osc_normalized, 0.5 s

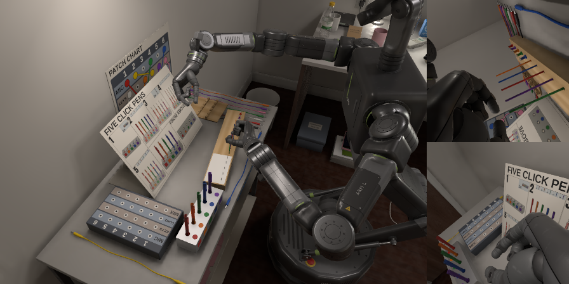R 629 92 1058, -44 72 -53, 89 42 -17, 4, tips 15 33 124, 16 61 125, 6 43 75, -10 40 66, -21 39 60. L 501 69 907, 87 -41 -29, 43 90 0, 3, tips 18 -34 106, 18 -60 108, 6 -44 74, -10 -40 66, -21 -39 60. Base. Camera 441 916 1695, 10 -71 -70, -99 -14 0

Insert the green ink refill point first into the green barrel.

[0.000, 0.000, 0.000, 0.000, 0.000, 0.000, 0.91, 0.000, 0.000, 0.000, 0.000, 0.000, 0.000, 0.000, 0.000, 0.000, 0.000, 0.000, 0.000, 0.000, 0.000, 0.000, -0.005, -0.012, -0.098, -0.002, 0.002, -0.014, 0.94, 0.000, 0.000, 0.000, 0.000, 0.000, 0.000, 0.000, 0.000, 0.000, 0.000, 0.000, 0.000, 0.000, 0.000, 0.000, 0.000, 0.000, 0.000]
